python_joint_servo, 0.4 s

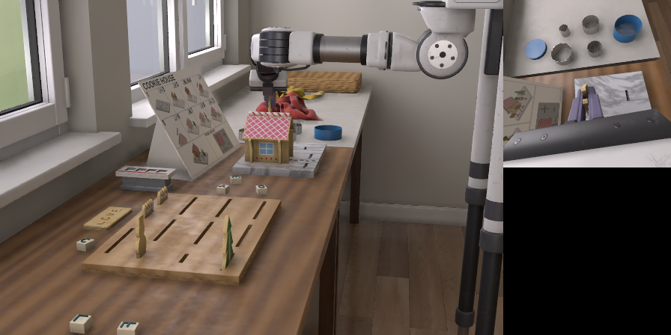R joints -2 91 96 82 84 47 6, 708 -508 162, 5 -61 -79, -100 -9 0, 7. Torso joints 651. Base. Camera 337 1532 511, 20 -94 -26, -98 -21 0
arm.servo_j([-0.026, 1.590, 1.677, 1.430, 1.470, 0.815, 0.104])
arm.gripper.move(0.007)
torso.move(0.651)
base.move(0.000, 0.000, 0.000)

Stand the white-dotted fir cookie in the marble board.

arm.servo_j([0.077, 1.470, 1.685, 1.271, 1.435, 0.800, 0.315])
arm.gripper.move(0.008)
